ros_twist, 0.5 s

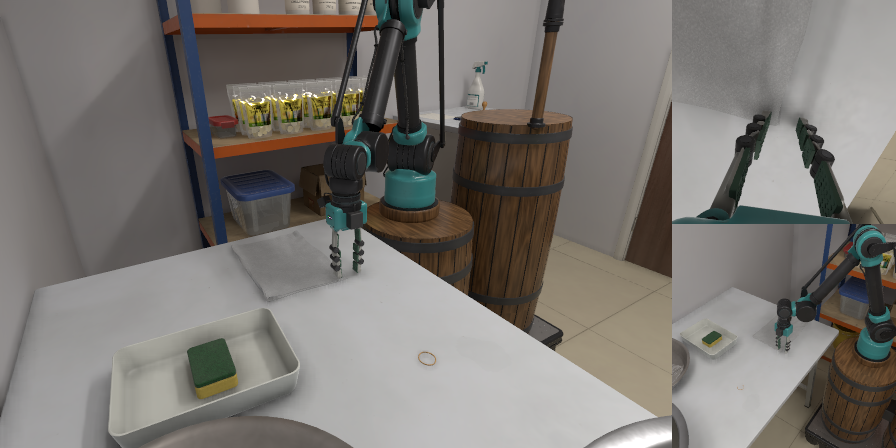R 610 226 26, 0 0 -100, -100 2 0, 40. Camera 1024 942 498, -44 -81 -40, -87 49 -3

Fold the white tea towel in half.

twist: {linear: {x: -0.001, y: 0.001, z: -0.009}, angular: {x: 0.00, y: 0.00, z: 0.00}}
gripper: {position: 0.040}
